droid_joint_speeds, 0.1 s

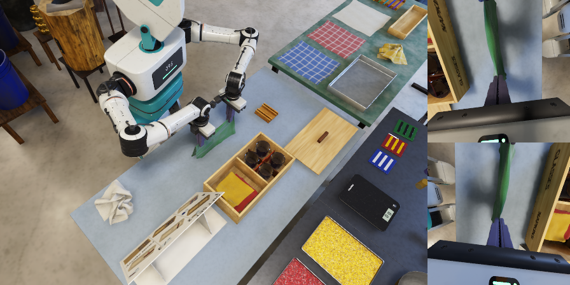R joints 109 32 -109 117 -79 75 4, 373 -104 123, 0 0 -100, 97 -23 -1, 2. L joints 88 30 -86 107 89 -93 -26, 414 89 121, 0 0 -100, -97 23 0, 2. Torso joints 369. Base. Camera 757 -686 1211, -26 48 -84, 85 53 4

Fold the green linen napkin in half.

[-0.02, 0.07, 0.31, 0.16, 0.07, 0.25, 0.16, 0.99, 0.26, 0.07, -0.06, 0.18, 0.24, 0.01, 0.12, 0.99, 0.007, 0.000, 0.000, 0.00]
